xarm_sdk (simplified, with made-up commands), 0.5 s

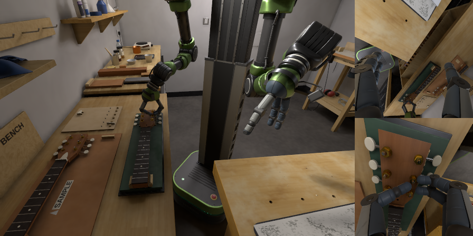R 329 -207 54, 10 8 -99, -85 52 -4, 8, tips 0 -13 129, 12 14 131, -12 9 130. L 441 323 273, 27 -9 -96, 91 -31 29, 126, tips 0 75 145, 12 -74 147, -12 -74 147. Base. Camera 880 360 557, -67 -49 -56, -58 81 -2
right.set_servo_cartesian([329.4, -207.4, 54.0, -177.6, 6.6, -121.3])
right.set_gripper_position(51)
right.move_thumb(0.0, -13.0, 129.4)
right.move_index(11.5, 14.0, 131.3)
right.move_middle(-11.5, 9.4, 129.7)
left.set_servo_cartesian([440.6, 323.4, 273.5, 163.2, 0.1, 71.4])
left.set_gripper_position(850)
left.move_thumb(0.0, 75.2, 145.4)
left.move_index(11.5, -74.1, 146.5)
left.move_middle(-11.5, -74.1, 146.5)
base.move(0.0, 0.0, 0.0)

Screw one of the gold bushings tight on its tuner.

right.set_servo_cartesian([329.2, -207.8, 63.4, -177.6, 6.6, -121.3])
right.set_gripper_position(89)
right.move_thumb(0.0, -15.1, 129.4)
right.move_index(11.5, 14.4, 130.4)
right.move_middle(-11.5, 14.3, 130.2)
left.set_servo_cartesian([440.4, 323.6, 273.5, 163.2, 0.1, 71.4])
